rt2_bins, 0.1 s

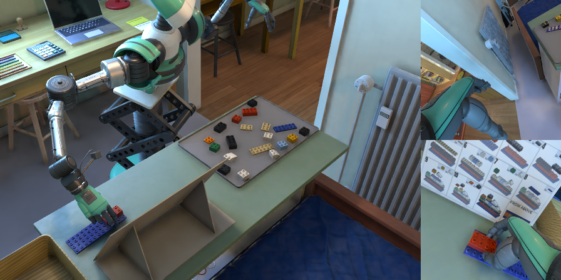R 234 -723 33, 9 23 -97, 91 -40 -1, 25, tips 14 26 124, 23 67 126, 6 67 125, -10 43 56, -22 42 51. L 361 436 214, 0 0 -100, -100 0 0, 96, tips 15 12 123, 21 -106 124, 4 -106 125, -13 -107 122, -28 -104 102. Base. Camera 876 -1442 1115, -29 71 -64, 92 38 1

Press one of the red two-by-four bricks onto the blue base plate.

0 128 128 127 128 128 128 226 128 128 128 128 128 128 128 128 128 128 128 128 128 128 128 128 128 128 128 128 128 0 128 128 128 128 128 128 128 128 128 128 128 128 128 128 128 128 128 128
